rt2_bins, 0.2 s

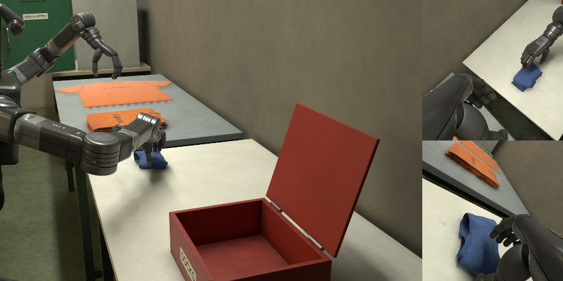R 523 -68 38, 12 27 -96, 39 87 29, 62, tips 15 8 124, 21 85 125, 4 85 126, -13 86 122, -27 88 109. L 439 210 289, -18 -15 -97, -87 48 8, 52, tips 15 -13 124, 21 -80 125, 4 -81 125, -13 -80 122, -28 -83 109. Base. Camera 53 -1692 620, 38 87 -30, 92 -40 -1

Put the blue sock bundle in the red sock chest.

0 128 128 118 128 128 128 90 128 128 128 128 128 128 128 128 128 128 128 128 128 128 128 128 128 128 128 128 128 116 128 128 128 128 128 128 128 128 128 128 128 128 128 128 128 128 128 128
